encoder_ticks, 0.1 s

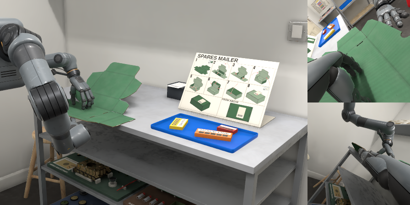R joints -28 64 -42 117 -10 26 26, 282 -126 735, 28 53 -80, 37 71 60, 28, tips 58 103 74, 33 143 96, 6 153 101, -22 142 99. L joints 35 40 -47 112 69 -70 -28, 479 23 821, 0 6 -100, -4 100 6, 62, tips 17 -7 124, 27 -85 125, 6 -86 124, -16 -87 121. Torso joints 621. Base. Camera -570 -1277 1307, 75 60 -28, 63 -78 2
1726,2780,1566,3380,1936,2341,2342,28,58,103,74,33,143,96,6,153,101,-22,142,99,2447,2508,1515,3324,2835,1247,1730,62,17,-7,124,27,-85,125,6,-86,124,-16,-87,121,621,0,0,2048

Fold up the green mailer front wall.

1796,2903,1556,3452,1927,2302,2438,28,59,103,74,33,143,96,6,153,101,-22,143,98,2449,2504,1504,3315,2826,1244,1732,65,17,-7,124,27,-89,125,6,-88,125,-16,-87,121,620,0,0,2048
